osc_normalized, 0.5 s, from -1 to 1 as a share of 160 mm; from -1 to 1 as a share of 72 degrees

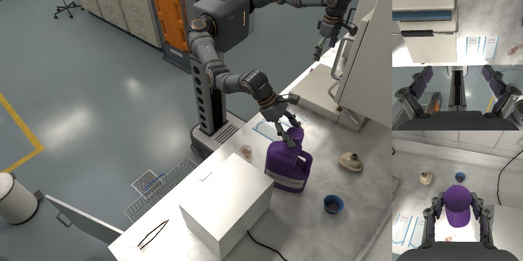R 743 -429 1176, 66 12 -74, 18 -98 0, 56. L 608 -19 1218, -1 0 -100, 0 -100 0, 106. Camera 1003 -1028 1926, -53 40 -75, 70 71 -11

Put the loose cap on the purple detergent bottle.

[0.001, 0.003, -0.080, 0.001, -0.006, 0.006, 0.11, 0.000, 0.000, 0.000, 0.000, 0.000, 0.000, -1.00]
